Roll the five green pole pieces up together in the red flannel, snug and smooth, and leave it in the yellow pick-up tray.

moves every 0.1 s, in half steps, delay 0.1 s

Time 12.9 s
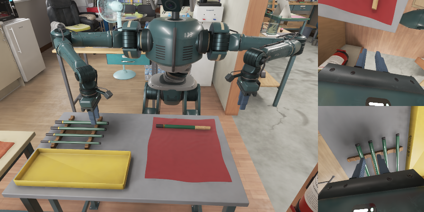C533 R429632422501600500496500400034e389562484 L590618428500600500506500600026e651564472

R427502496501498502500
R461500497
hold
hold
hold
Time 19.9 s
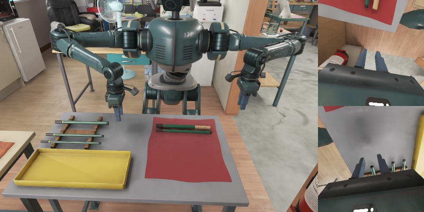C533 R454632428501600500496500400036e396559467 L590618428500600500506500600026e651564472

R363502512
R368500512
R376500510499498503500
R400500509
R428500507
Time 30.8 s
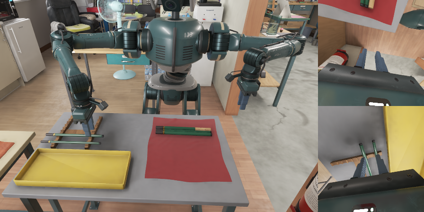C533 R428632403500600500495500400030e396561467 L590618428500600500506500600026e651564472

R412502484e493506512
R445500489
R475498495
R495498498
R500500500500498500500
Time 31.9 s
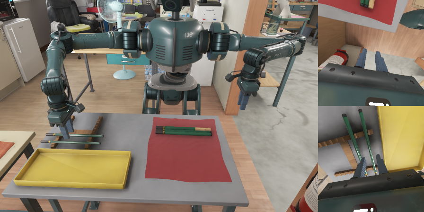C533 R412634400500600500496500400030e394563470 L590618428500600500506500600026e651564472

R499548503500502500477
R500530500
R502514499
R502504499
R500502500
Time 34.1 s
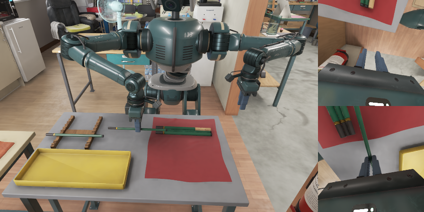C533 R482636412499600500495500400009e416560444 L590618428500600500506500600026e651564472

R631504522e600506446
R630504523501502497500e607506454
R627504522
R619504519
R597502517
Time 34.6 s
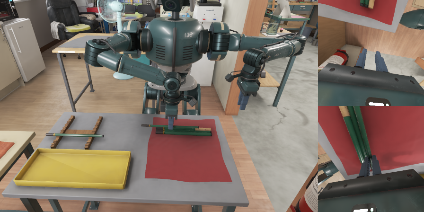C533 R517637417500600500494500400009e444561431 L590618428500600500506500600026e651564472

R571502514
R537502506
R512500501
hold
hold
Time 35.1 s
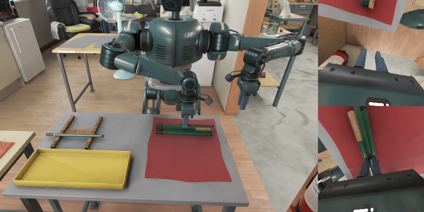C533 R529637419500600500494500400009e458563428 L590618428500600500506500600026e651564472

R500516500
R498530501
R498532501
R500526500
R500516500
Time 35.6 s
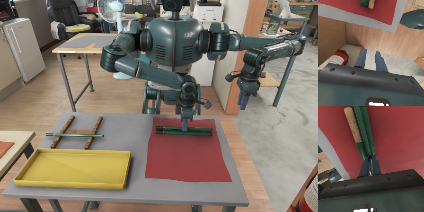C533 R529643419500600500494500400009e458565428 L590618428500600500506500600026e651564472

R500508500500500500506
hold
hold
hold
hold
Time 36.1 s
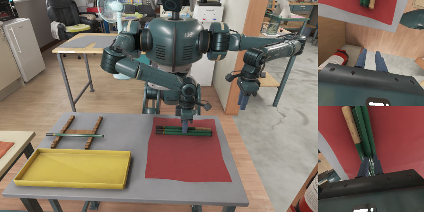C533 R529644419500600500494500400015e459566428 L590618428500600500506500600026e651564472

hold
R495464498
R481430498
R442430495
R402458491501500502517
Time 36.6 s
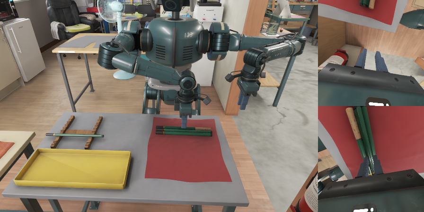C533 R526635419500600500494500400015e456562428 L590618428500600500506500600026e651564472

R376482488
R369496489e382488541
R368500490e384492550
R368502490e395492559
R368502490500498500500e400498568
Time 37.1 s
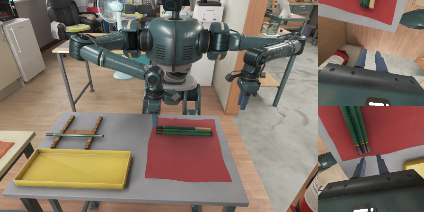C533 R493631417500600500494500400032e428558437 L590618428500600500506500600026e651564472

R368502490
R365500489
R368502490
R368502490499500503500
R368502490e448506575
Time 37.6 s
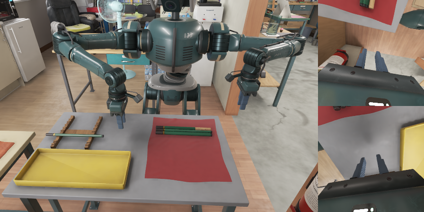C533 R459632414501600500495500400032e403559457 L590618428500600500506500600026e651565472

R367500488501498502500e457504570
R368500490501498502500e465508564
R370502490e471512559
R380502492e480510546
R404500492
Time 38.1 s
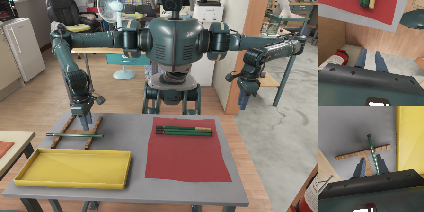C533 R424632412501600500496500400032e392562476 L590618428500600500506500600026e651564472

R430500494
R462500496
hold
hold
hold
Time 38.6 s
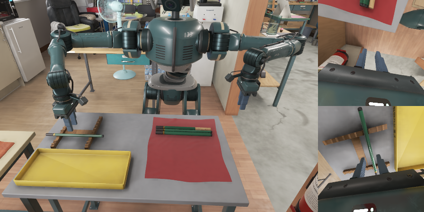C533 R412632411500600500496500400032e390563481 L590618428500600500506500600026e651564472

hold
R500524500
R500548500
R500556500
R502548499500500500476
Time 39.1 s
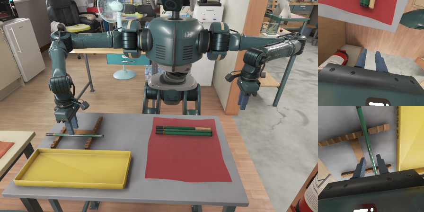C533 R412638411500600500496500400032e390564480 L590618428500600500506500600026e651564472

R501530502
R500514500
R500504500
R500502500
hold
R500502500500500500497
R500496500500500500497
R504466500500500500504
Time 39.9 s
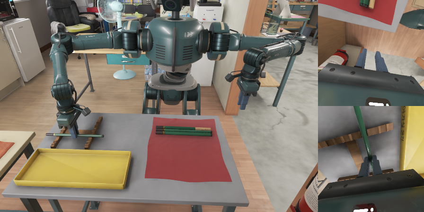C533 R412644411500600500496500400011e391566478 L590618428500600500506500600026e651564472

R519434502
R563442505e504478494
R603470509e513478471
R626492511
R631500513
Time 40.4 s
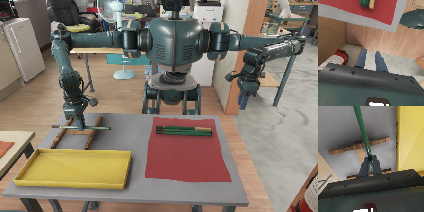C533 R424634412500600500496500400011e392562477 L590618428500600500506500600026e651564472

R632504515499502498500
R634504514
R633504512e553490422
R631502513e563488420
R631502513e574492419
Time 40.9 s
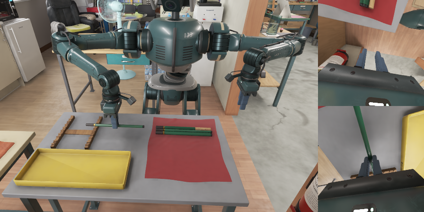C533 R458634415499600499495499400011e402560459 L590618428500600500506500600026e651564472

R632502515e582500422
R632504515501502497500e589502427
R631504513e599500433
R630502514
R630502514
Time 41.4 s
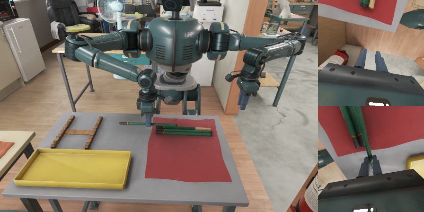C533 R493635419500600500494500400011e425559439 L590618428500600500506500600026e651564472

R627502513
R618502513
R597502510
R571502507
R538500504
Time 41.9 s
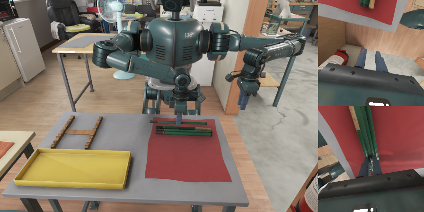C533 R524636422499600500494500400011e453562429 L590618428500600500506500600026e651564472

hold
R500500500
hold
R500502500
R499516498
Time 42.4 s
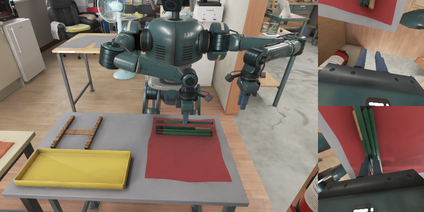C533 R529636422500600500494500400011e458562428 L590618428500600500506500600026e651564472

R499530498
R500532500
R500526500
R500516500
R500508500500500500510
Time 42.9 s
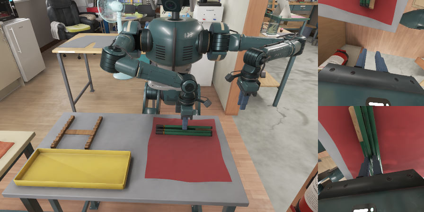C533 R529642422500600500494500400011e458566428 L590618428500600500506500600026e651564472

R500502500500500500506
R500500500
hold
hold
hold
R498480501 L482510504
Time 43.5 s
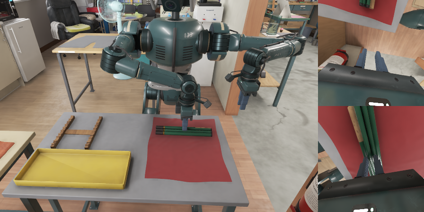C533 R529643422500600500494500400017e458566428 L590618428500600500506500600026e651564472

R494464505 L462520510
R478464522e473466504 L443530515
R460476540500502500509 L434536519
R447492551 L431538523
R443506553 L432540525e464496435
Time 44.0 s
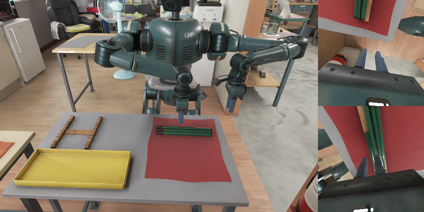C533 R523636428500600499493499400024e453561429 L577625432500600500506500600026e647564463

R443510555 L434540528e459504435
R444510554 L438540533e454512438
R449510550 L445540534500500500500e456514443
R457508544 L455534531e456516452
R468506534 L466528526
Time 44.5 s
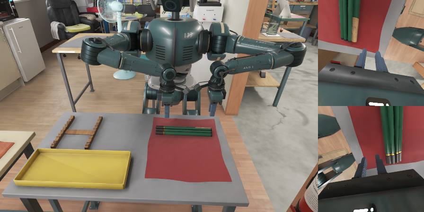C533 R509638442500600499493499400026e440560432 L561635440500600500506500600026e636566446

R475506526 L475520521
R487502513 L487510513
L496504504
R500500500
hold
R500504500 L500502500
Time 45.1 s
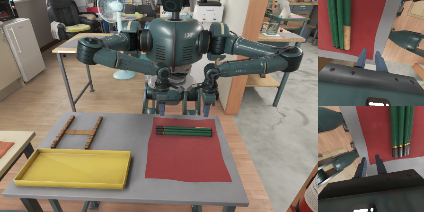C533 R505639446500600499493499400026e436560433 L556639443500600500506500600026e630569440

R499518503 L501518502498500501500
R501536506498498501500 L502536504497500499500
R501542506 L503542505496500500500
R501536502496500500500 L501536502
R500526500 L501528502
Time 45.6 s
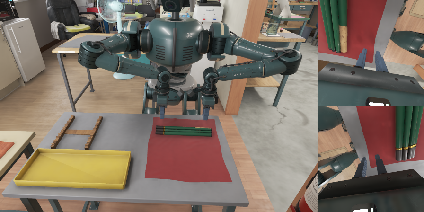C533 R505645447500600499494499400026e437564432 L557645444500600498506502600026e630573440

R500518500 L498520501
L500510500
hold
hold
R500508500502500499474 L500506500502500499474
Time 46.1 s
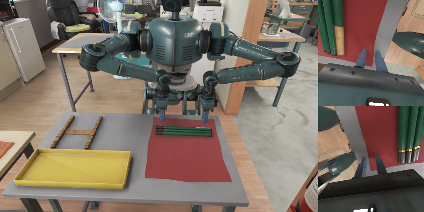C533 R505648447500600497494497400026e438566432 L557649444499600497506503600026e630575440

R500506500
L501506502502500499500
hold
hold
hold
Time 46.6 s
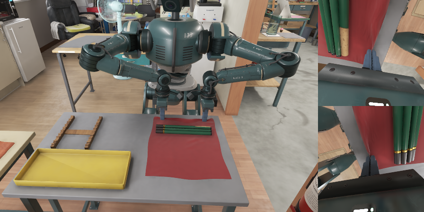C533 R505648447500600497494497400002e438566432 L556649444499600497506503600002e629575440

hold
hold
R498486496 L503486496
R497464490 L501464488
R497446477 L497444477
R497440466 L497440468502500499500
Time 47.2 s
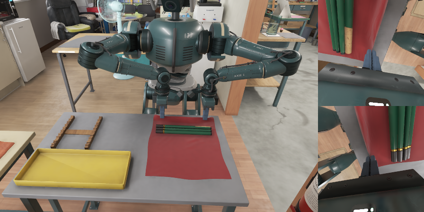C533 R505643446500600497494497400002e437564433 L556644442500600497506503600002e630573440

R497448453e491478509 L498448452e500462500
R496460442503500501500e487470509 L497460439
R495480431 L495478431
R495498427 L496498428502500499500
R496518433 L498518432
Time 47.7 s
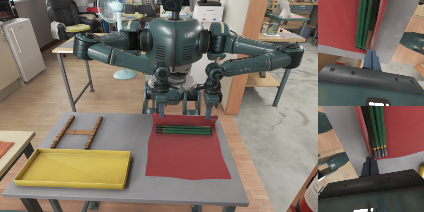C533 R504633431500600499494499400002e433556435 L555633428500600498506502600002e629566440

R497536444500500500500 L497536444e484512486
R497542463 L499544462500500500500e488510488
R497538481500500500513 L499540480501500502513e491512491
R499524489 L500524491e496510496
R500508491500500500500 L501508493500500500500e495506498
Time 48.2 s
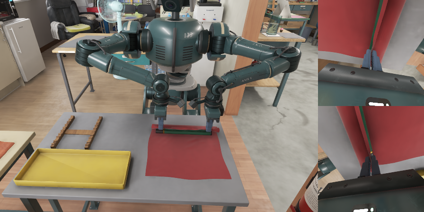C533 R503642420500600500494500400010e434562434 L555642417500600500506500600009e626568437

hold
hold
L500500500
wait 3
R498476479 L498476479
R498456454502500499500 L498456454502500499500
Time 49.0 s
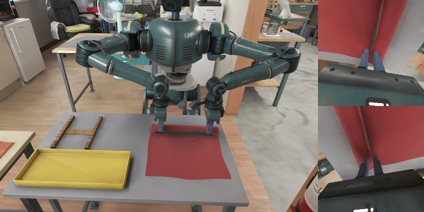C533 R503642419500600500494500400015e434563434 L555642416500600500506500600015e625569436

R496466424 L496466424
R494492402 L494492402
R492508390501500502500 L492506390
R492510388501500502511 L494510389500500500511e448508468
R494508389 L494510389502500499500e438504466
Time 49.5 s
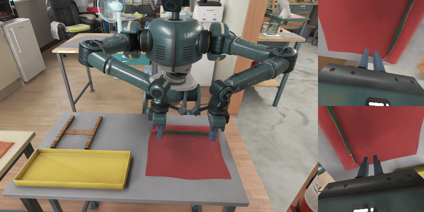C533 R502636399500600501494501400015e438563432 L554636395500600501506499600015e618568431

R493508392500500500500 L494508389
R493510396 L492508394500500500500
R494510402500500500500 L493508405
R496508419 L495508422
R496506442 L498506441
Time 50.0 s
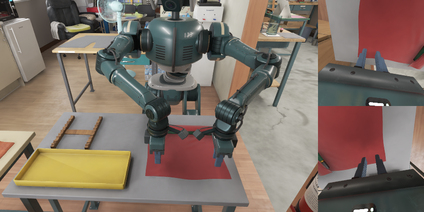C533 R500638371500600503494503400026e456570428 L552638368500600503506497600026e600571423

R497502468 L499502467
L499500489500500500500
L499502498
R502500499500500500500
hold
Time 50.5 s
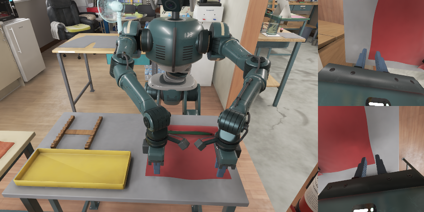C533 R499639363500600502494502400026e466573428 L551639360500600503506497600026e591573421

hold
R499520503 L502518504
R500538504 L502536508
R500544504 L502544508
R501538502 L502538504
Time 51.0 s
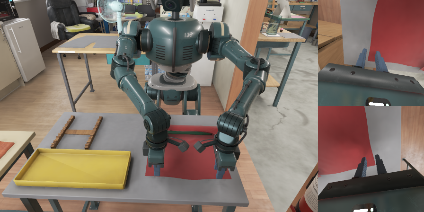C533 R499643364500600503494503400026e467575428 L551643361500600503506497600026e592575421

R501528502 L501528502
R500518500 L500518500e496502500
R500512500
hold
hold
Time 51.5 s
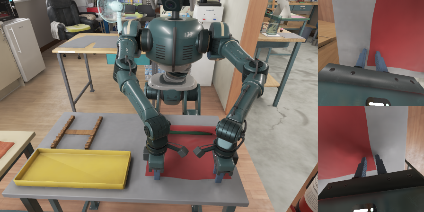C533 R500647364500600502494502400026e468578429 L552648361500600502506498600026e591577422

R500512500500500500474 L500510500502500499474
hold
R500514500
hold
R499514498 L501510497
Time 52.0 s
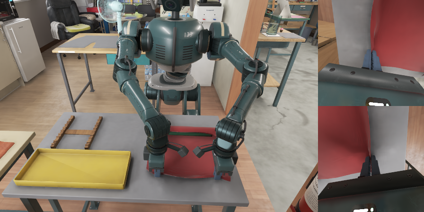C533 R500647364500600502494502400002e468578429 L552648361500600502506498600002e591577422

hold
hold
hold
R499480503498500501500 L502480504497500499500
R500446509496500500500 L503446510496500500500
R500412518496500500500 L502412517496500500500
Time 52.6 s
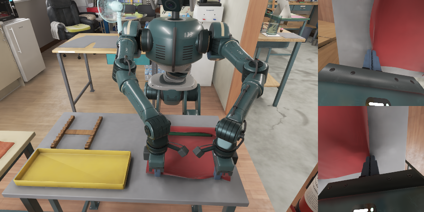C533 R500647364500600502494502400002e466577428 L552647361500600502506498600002e592576422

R503398528 L500398527
R502392539 L501394538e539438512
R503390552 L503392552e547436519
R504394567e446426518 L504396567500500500500e554444527
R504404581 L506406580e554454529
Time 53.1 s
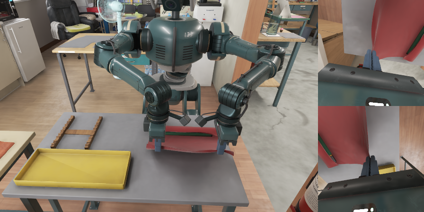C533 R500620373500600499494499400002e451560429 L552621370500600500506500600002e604562425

R505416591 L505418591e554456533
R508426601 L505428600
R508440610 L507442608
R508454616 L508454615
R507472622 L507472622
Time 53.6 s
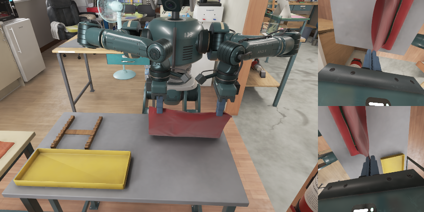C533 R502599398500600499494499400002e438544436 L554600394500600499506501600002e618551433

R508486625e469472524 L506486624e543488537
R508504625506500499500e478480520 L506504624504500500500e537492533
R510520624511500499500e486492512 L507522622509500500500e533500526
R509540618521500498500e492512497 L507540617520500499500
R509554614530500497500e498530487 L507554613530500498500
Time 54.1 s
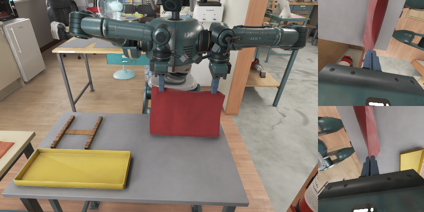C533 R503598430500600502494502400002e430539442 L556598427500600501506499600002e629549442

R508572606534500497500e502546481 L505570605535500498500
R507584595532500497500 L504582594533500499500
R507594581529500499500 L504594581529500499500
R505602569523500497500 L504602567522500500500
R503604552517500498500 L503604552515500499500
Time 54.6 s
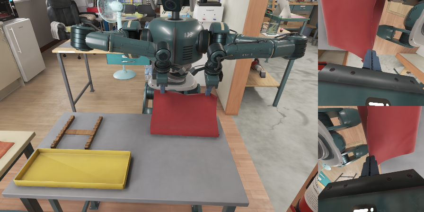C533 R505617456501596528494528404002e432550437 L557618453502596527506473596002e631559442

R502602535511500499500 L503598537511500499500
R501588520e515548490 L501586520506500499500e490544494
R500568509502500499516 L501568506503500501516e491532495
R501538502 L501538502e497516499
hold
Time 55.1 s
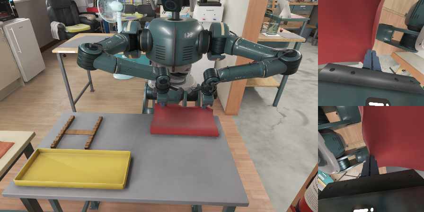C533 R506641465502593537494537407003e435566433 L558642461502593537506463593006e630573440

hold
hold
hold
hold
hold
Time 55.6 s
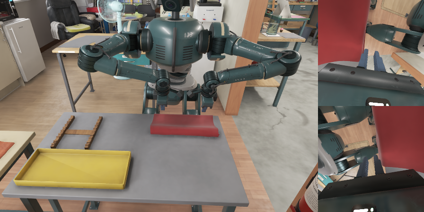C533 R506643465502593537494537407018e436567433 L558643461502593536506464593018e630573440

hold
hold
hold
hold
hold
